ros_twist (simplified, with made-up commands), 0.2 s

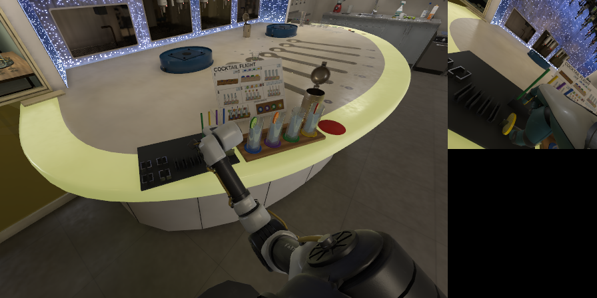R 563 -339 93, 25 -6 -97, 94 -23 26, 41, tips 15 8 124, 15 85 125, 7 43 74, -10 40 66, -22 39 59. Base. Head -35 41. Camera 65 -53 595, 60 -43 -67, -58 -81 0

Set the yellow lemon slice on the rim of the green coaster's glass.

twist: {linear: {x: 0.000, y: -0.002, z: -0.035}, angular: {x: 0.00, y: 0.00, z: 0.00}}
gripper: {position: 0.041}
thumb: {thumb_x: 0.000, thumb_y: 0.000, thumb_z: 0.000}
index: {index_x: 0.000, index_y: 0.000, index_z: 0.000}
middle: {middle_x: 0.000, middle_y: 0.000, middle_z: 0.000}
ring: {ring_x: 0.000, ring_y: 0.000, ring_z: 0.000}
little: {little_x: 0.000, little_y: 0.000, little_z: 0.000}
cmd_vel: {linear: {x: 0.000, y: 0.000}, angular: {z: 0.00}}
head: {pan: 0.00, tilt: 0.00}
